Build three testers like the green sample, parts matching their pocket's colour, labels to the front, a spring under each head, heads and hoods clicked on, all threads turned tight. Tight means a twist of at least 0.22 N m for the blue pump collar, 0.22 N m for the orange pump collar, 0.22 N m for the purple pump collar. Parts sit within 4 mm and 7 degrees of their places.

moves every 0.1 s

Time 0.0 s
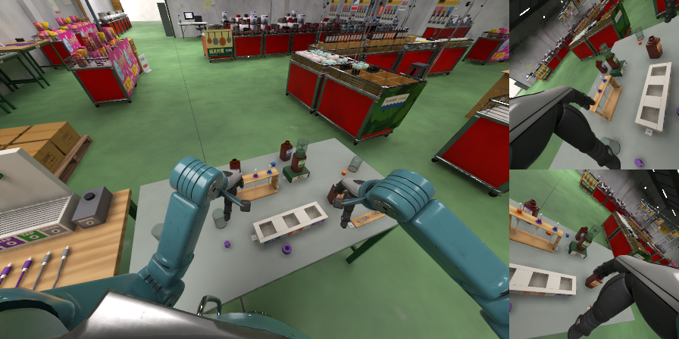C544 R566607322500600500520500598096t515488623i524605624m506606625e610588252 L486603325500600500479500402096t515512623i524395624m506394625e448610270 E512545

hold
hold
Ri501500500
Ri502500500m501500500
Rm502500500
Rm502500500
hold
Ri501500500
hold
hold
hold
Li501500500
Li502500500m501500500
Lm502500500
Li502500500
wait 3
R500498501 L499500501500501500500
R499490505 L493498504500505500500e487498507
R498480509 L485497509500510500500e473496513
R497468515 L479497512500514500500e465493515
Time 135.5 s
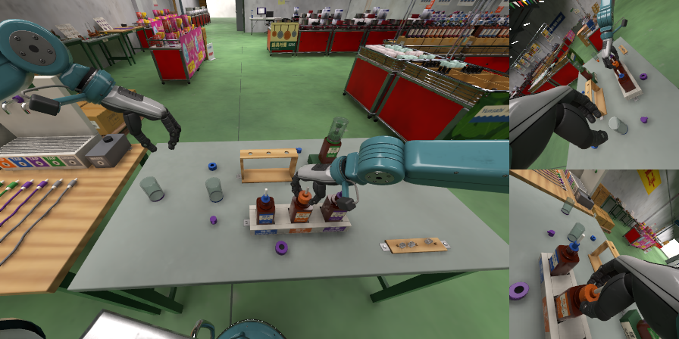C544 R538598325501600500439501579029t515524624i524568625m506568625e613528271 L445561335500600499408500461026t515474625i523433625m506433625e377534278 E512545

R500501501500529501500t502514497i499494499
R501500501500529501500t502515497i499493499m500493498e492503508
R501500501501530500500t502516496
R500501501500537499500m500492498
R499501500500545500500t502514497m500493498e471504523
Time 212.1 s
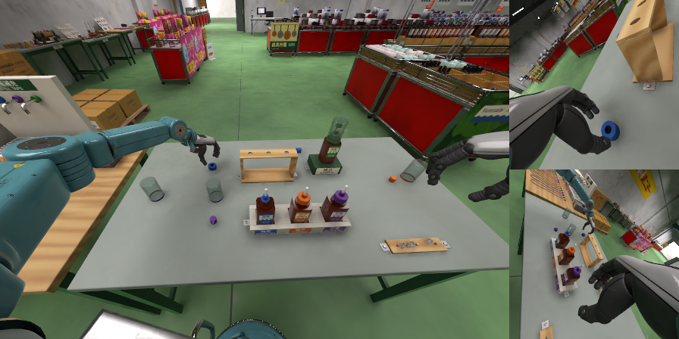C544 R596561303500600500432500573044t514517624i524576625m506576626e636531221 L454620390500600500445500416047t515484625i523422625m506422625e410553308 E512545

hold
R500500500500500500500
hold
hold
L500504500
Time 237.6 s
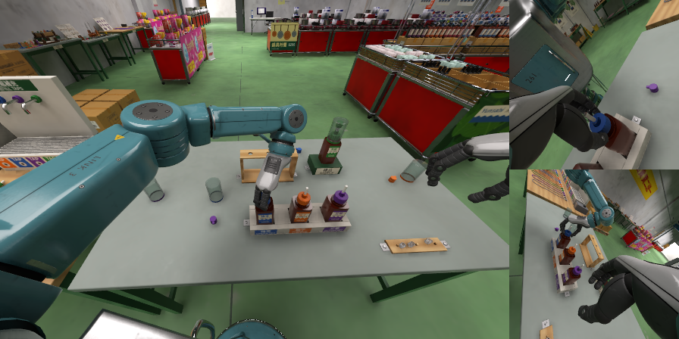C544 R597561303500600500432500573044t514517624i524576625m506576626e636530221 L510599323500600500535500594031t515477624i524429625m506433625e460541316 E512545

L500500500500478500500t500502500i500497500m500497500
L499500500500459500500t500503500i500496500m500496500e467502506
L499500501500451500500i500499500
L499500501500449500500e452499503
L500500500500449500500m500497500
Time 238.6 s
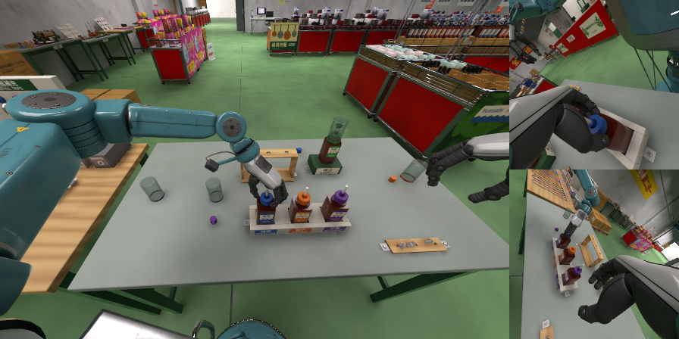C544 R597561303500600500432500573044t514517624i524576625m506576626e636530221 L509599323500600500407500536039t514480624i524426625m506426625e422535314 E512545

L500500500500472500500
L500500500500473500500e497476496
L500500500500473500500
L500499500500473500500
L500500499499473500500
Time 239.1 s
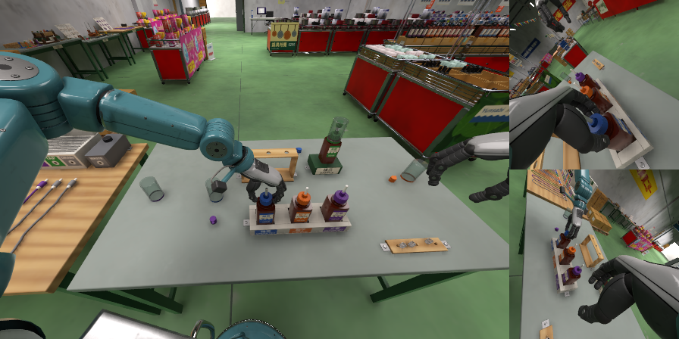C544 R597561303500600500432500573044t514517624i524576625m506576626e636530221 L509598323499600501401499486040t515481624i524426625m506426625e420522312 E512545

L500500499499473500500
L500500500500473500500
L501500501500473499500
L501500501500472499500
L500499501500472500500e511505504
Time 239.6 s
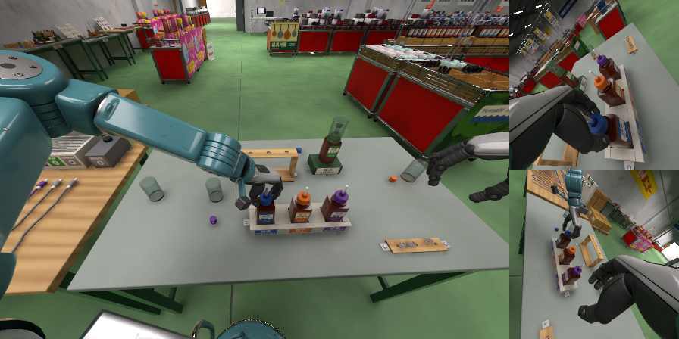C544 R597561303500600500432500573044t514517624i524576625m506576626e636530221 L509598323500600500420500440040t515481624i524426625m506426625e421524313 E512545

L500499500500470500500
L501500500500466500500
L501502500500459500500e534504508
L500500500501456500500
L500499500501471500500
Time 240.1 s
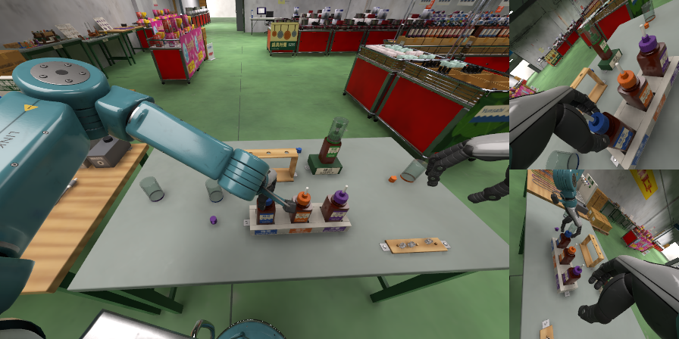C544 R597561303500600500432500573044t514517624i524576625m506576626e636530221 L509598323500600500476500403040t515481624i524426625m506426625e436526316 E512545

hold
hold
Lt500497500i500502500m500503500
Lt500495500i500505500m500505500
Lm500505500
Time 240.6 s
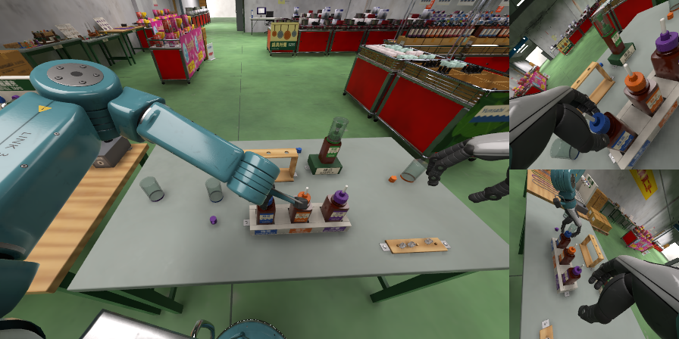C544 R597561303500600500432500573044t514517624i524576625m506576626e636530221 L510598323500600500484500401036t515479624i524428625m506428625e438527316 E512545

Lt500496500i500505500m500505500
Lt500500501i500499500m500505500
Lt500502500i500499500m500505500
Lt500498500i500502500m500501500
L500500500500499500500t501491498i499505499m500502498
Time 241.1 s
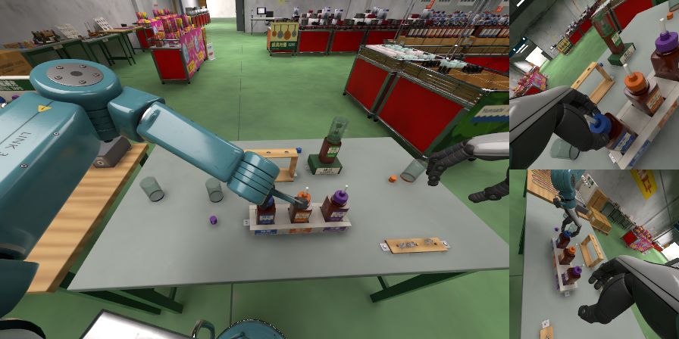C544 R597561303500600500432500573044t514517624i524576625m506576626e636530221 L510598323500600500484500401032t515479625i524430625m506434626e438527316 E512545

L500501500500503500500t501489498i499506499m500502498
L500501500500521500500t500492498i500504499
L499500500500539500500t500491498i500505499m500504499e466495494
L499500500500542500500t500490498
L500500499500537500500t500489498i499507499m500505499
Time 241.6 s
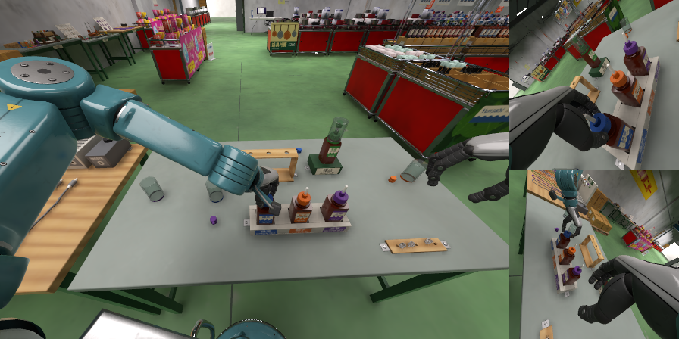C544 R597561303500600500432500573044t514517624i524576625m506576626e636530221 L510599323500600500449500414029t516476624i524431625m506433625e427526314 E512545

L500500500500531500500t500487497m500506498
L500501500499528500500i499508498e487493495
L500501500499528500500t500487497
L500501499500528500500t500486497
L499501499500527500500
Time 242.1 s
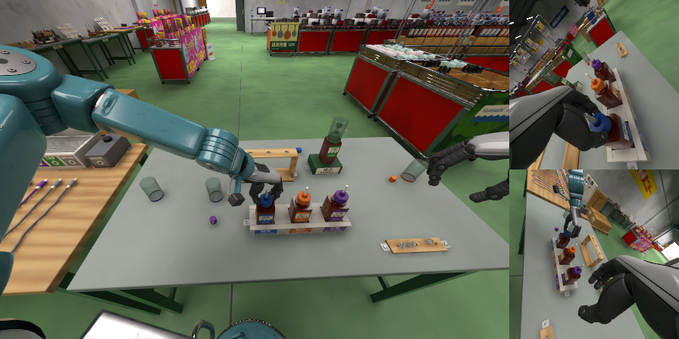C544 R597561303500600500432500573044t514517624i524576625m506576626e636530221 L510598322500600500409500459028t516475624i524431625m506434625e420521312 E512545

L499501500500527500500
L500501501500527501500e499509502
L500501501500527501500
L499501500500528500500
L500501499500528500500
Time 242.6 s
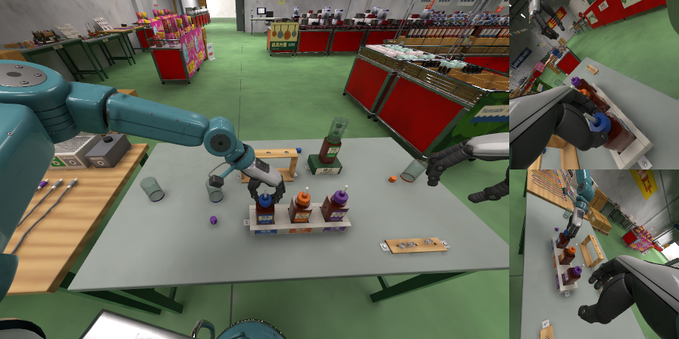C544 R597561303500600500432500573044t514517624i524576625m506576626e636530221 L510599323500600500400500508028t515475624i524431625m506434625e420528313 E512545

L500501499500528500500
L500501499500530500500
L499501499500537500500e522517507
L499501500500545500500
L500502500500550501500
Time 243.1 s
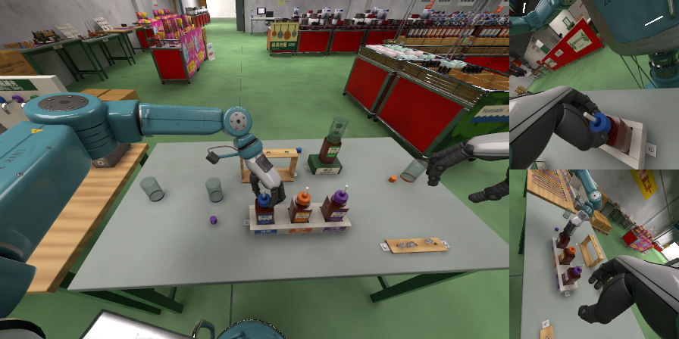C544 R597561303500600500432500573044t514517624i524576625m506576626e636530221 L509598323500600500419500559028t515475624i524431625m506434625e429538316 E512545

L500502500501551501500e548507505
L500501499501551500500
L500501499501552501500e551500499
L500502500501552501500e550496496
L500501500501548501500
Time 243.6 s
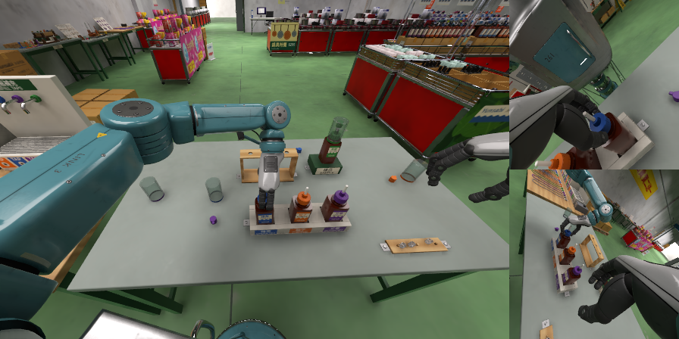C544 R597561303500600500432500573044t514517624i524576625m506576626e636530221 L510599323501600500510500600028t515475624i524431625m506434625e454540317 E512545

L499500500500531501500
Le512496498
L499501501501502501500
hold
hold
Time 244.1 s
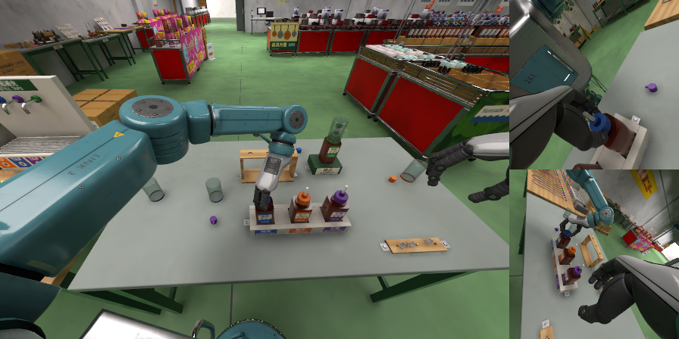C544 R597561303500600500432500573044t514517624i524576625m506576626e636530221 L510599323500600500537500593028t515475624i524431625m506434625e460539316 E512545

Lt501489498i499506499m500504499
L500501500500499500500t500496500i500502500m500501500
L500501500500498500500t500501500i500499500m500499500
L500501500500494500500t500501500i500499500m500499500
L500501500500478500500t500502500i500498500m500498500
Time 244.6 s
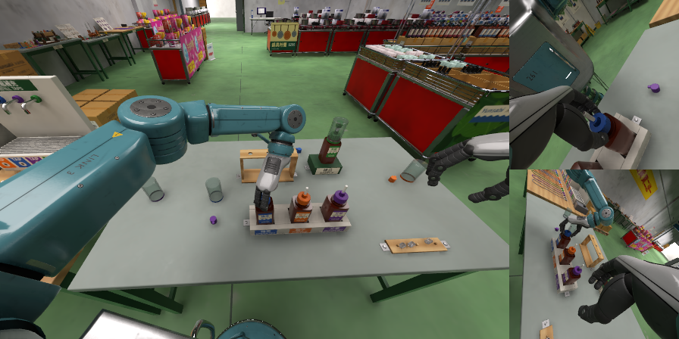C544 R597561303500600500432500573044t514517624i524576625m506576626e636530221 L510599323500600500533500595031t515477624i524430626m506432625e460539316 E512545

L499500500500460500500t500502500i500498500m500498500
L499500501500451500500t501505500i500495500m500494500e457500505
L500500501500449500500
L500499500500449500500t500502500i500498500m500496500e452494500
L500499500499449499500m500498500
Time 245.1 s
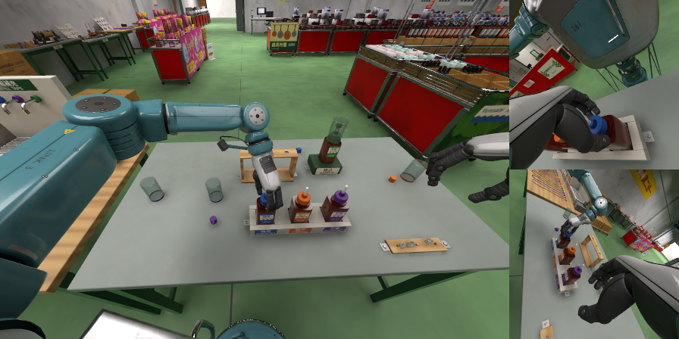C544 R597561303500600500432500573044t514517624i524576625m506576626e636530221 L509599323499600501442499582041t515481624i524425626m506426625e438539317 E512545

L500499500500450499500e454488493
L500499500500453499500
L500499499500461499500e473480492
L500500500500469499500
L500500500500472499500
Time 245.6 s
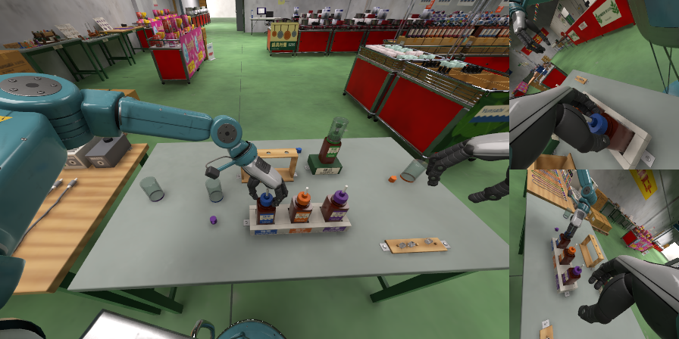C544 R597561303500600500432500573044t514517624i524576625m506576626e636530221 L509599323500600500402500521041t515481624i524425626m506425625e421530314 E512545

L500500500500473500500e500471495
L500500500500474500500
L500500500499474500500e505474495
L500499499499474500500e500492498
L500500499500474500500
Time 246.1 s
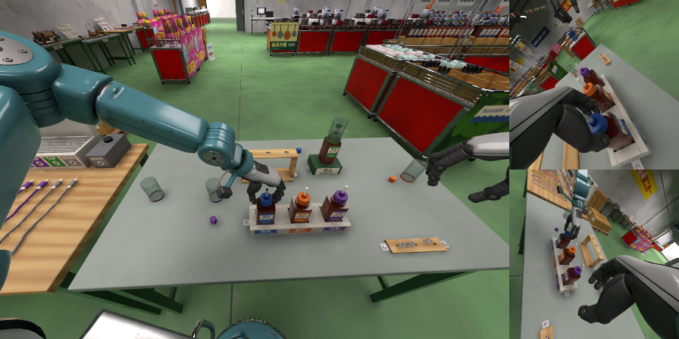C544 R597561303500600500432500573044t514517624i524576625m506576626e636531221 L509599323499600500404499473041t515481624i524425626m506425625e422518312 E512545

L500500500500473500500
L501500501500473499500
L501499501500473499500
L500499501500472500500
L501500500500470500500
